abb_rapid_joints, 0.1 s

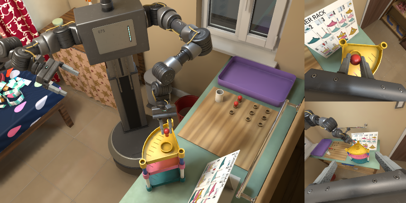R joints 101 67 -58 121 -62 23 -75, 488 -247 671, 42 74 -53, 87 -49 0, 110. L joints 96 19 -102 94 -63 -26 -30, 660 104 382, 57 -11 -82, -19 -98 0, 27. Torso joints 905. Base. Camera 1391 -64 1444, -66 11 -75, 27 96 -10
T_ROB_R: MoveAbsJ [101.0,67.2,-58.5,121.0,-61.8,23.1,-75.4], vmax, fine, tool0;
T_ROB_R: g_MoveTo 110.0;
T_ROB_L: MoveAbsJ [96.2,19.4,-101.7,94.0,-63.3,-26.1,-29.9], vmax, fine, tool0;
T_ROB_L: g_MoveTo 27.0;
Set_torso [905.1];
Set_base [0.0,0.0,0.0];

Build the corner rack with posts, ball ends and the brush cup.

T_ROB_R: MoveAbsJ [100.9,67.3,-58.5,121.0,-61.8,23.1,-75.5], vmax, fine, tool0;
T_ROB_L: MoveAbsJ [96.6,12.9,-100.6,83.8,-60.5,-21.1,-38.5], vmax, fine, tool0;
T_ROB_L: g_MoveTo 0.0;
